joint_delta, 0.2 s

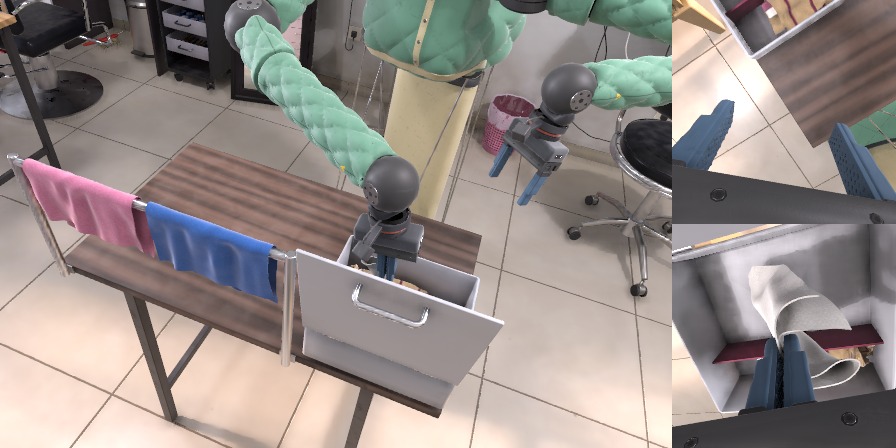R joints 79 -8 -91 65 85 -79 56, 773 366 976, -4 13 -99, 28 -95 -14, 3. L joints 79 96 -87 139 82 -73 15, 487 457 1072, 17 -10 -98, -49 -87 0, 80. Torso joints 781. Camera 1330 586 1653, -62 -38 -69, -60 80 10

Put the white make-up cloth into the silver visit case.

R487521498512492508491502 L500500500500500500500500
